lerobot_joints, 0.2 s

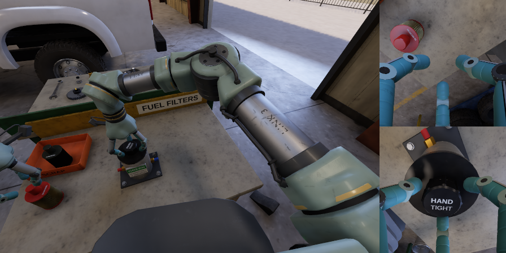R joints 103 -13 -108 72 -98 89 -80, 460 157 164, 0 0 -100, 70 -71 0, 60, tips 0 -38 146, 33 19 146, -33 19 147. L joints 100 82 -88 129 -124 123 -84, 331 397 225, 0 0 -100, 2 -100 0, 39, tips 0 27 146, 24 -14 146, -24 -14 146. Torso joints 395. Base. Camera 105 -8 611, 69 -10 -72, -15 -99 0
{"right_j1.pos": 102.6, "right_j2.pos": -12.7, "right_j3.pos": -107.8, "right_j4.pos": 72.4, "right_j5.pos": -97.7, "right_j6.pos": 88.9, "right_j7.pos": -79.9, "right_grip.pos": 42, "right_thumb_x.pos": 0.0, "right_thumb_y.pos": -37.8, "right_thumb_z.pos": 146.5, "right_index_x.pos": 33.0, "right_index_y.pos": 19.0, "right_index_z.pos": 146.3, "right_middle_x.pos": -33.1, "right_middle_y.pos": 19.0, "right_middle_z.pos": 146.7, "left_j1.pos": 100.4, "left_j2.pos": 82.1, "left_j3.pos": -87.6, "left_j4.pos": 128.7, "left_j5.pos": -123.6, "left_j6.pos": 122.6, "left_j7.pos": -84.0, "left_grip.pos": 27, "left_thumb_x.pos": 0.0, "left_thumb_y.pos": 27.3, "left_thumb_z.pos": 146.1, "left_index_x.pos": 23.6, "left_index_y.pos": -13.7, "left_index_z.pos": 146.3, "left_middle_x.pos": -24.0, "left_middle_y.pos": -13.8, "left_middle_z.pos": 146.3, "t1.pos": 395.3, "forward.pos": 0.0, "left.pos": 0.0, "turn_left.pos": 0.0}

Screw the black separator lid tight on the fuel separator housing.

{"right_j1.pos": 103.1, "right_j2.pos": -13.0, "right_j3.pos": -108.6, "right_j4.pos": 72.4, "right_j5.pos": -96.6, "right_j6.pos": 88.1, "right_j7.pos": -102.7, "right_grip.pos": 29, "right_thumb_x.pos": 0.0, "right_thumb_y.pos": -25.8, "right_thumb_z.pos": 146.5, "right_index_x.pos": 23.0, "right_index_y.pos": 13.0, "right_index_z.pos": 146.3, "right_middle_x.pos": -22.1, "right_middle_y.pos": 13.0, "right_middle_z.pos": 146.7, "left_j1.pos": 100.4, "left_j2.pos": 82.1, "left_j3.pos": -87.6, "left_j4.pos": 128.7, "left_j5.pos": -123.6, "left_j6.pos": 122.6, "left_j7.pos": -84.0, "left_grip.pos": 27, "left_thumb_x.pos": 0.0, "left_thumb_y.pos": 27.4, "left_thumb_z.pos": 146.1, "left_index_x.pos": 23.2, "left_index_y.pos": -13.7, "left_index_z.pos": 146.3, "left_middle_x.pos": -24.1, "left_middle_y.pos": -13.9, "left_middle_z.pos": 146.2, "t1.pos": 395.3, "forward.pos": 0.0, "left.pos": -0.1, "turn_left.pos": 0.0}
